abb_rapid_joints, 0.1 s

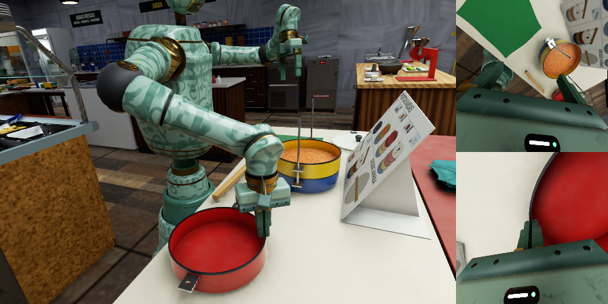R joints 52 85 -73 95 104 -74 104, 366 -527 44, 0 1 -100, -95 -31 0, 4. L joints 87 20 -58 101 137 -136 -28, 457 43 320, 4 -21 -98, 41 -89 21, 110. Torso joints 340. Base. Camera 389 -1020 446, -17 91 -38, 99 15 -7
T_ROB_R: MoveAbsJ [51.8,84.7,-72.5,95.0,104.2,-74.2,103.9], vmax, fine, tool0;
T_ROB_R: g_MoveTo 3.6;
T_ROB_L: MoveAbsJ [87.2,20.3,-58.3,100.7,137.4,-135.8,-27.8], vmax, fine, tool0;
T_ROB_L: g_MoveTo 110.0;
Set_torso [340.1];
Set_base [0.0,0.0,0.0];

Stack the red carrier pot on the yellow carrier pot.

T_ROB_R: MoveAbsJ [53.3,86.3,-71.2,97.8,105.8,-77.6,105.9], vmax, fine, tool0;
T_ROB_R: g_MoveTo 0.0;
T_ROB_L: MoveAbsJ [87.2,20.5,-58.3,100.8,137.4,-135.8,-27.8], vmax, fine, tool0;
Set_base [0.3,0.1,0.0];
